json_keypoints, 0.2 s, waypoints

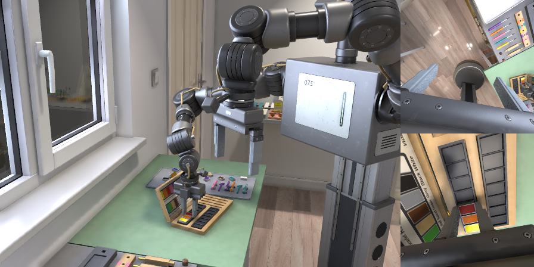R 401 -344 38, 0 0 -100, -52 85 0, 31. L 598 178 457, 0 0 -100, 0 -100 0, 110. Base. Camera 1089 809 756, -51 -81 -29, -85 53 2
{"right": {"points": [401.2, -344.5, 157.9, 414.1, -366.2, 37.8, 387.4, -322.6, 38.0]}, "left": {"points": [598.4, 177.6, 577.2, 598.3, 112.6, 457.2, 598.3, 242.6, 457.2]}, "base": [0.0, 0.0, 0.000]}

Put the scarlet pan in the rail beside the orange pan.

{"right": {"points": [401.2, -344.6, 158.1, 416.9, -370.6, 38.0, 384.8, -318.4, 38.1]}, "left": {"points": [598.3, 177.5, 577.3, 598.3, 112.5, 457.3, 598.3, 242.5, 457.2]}}
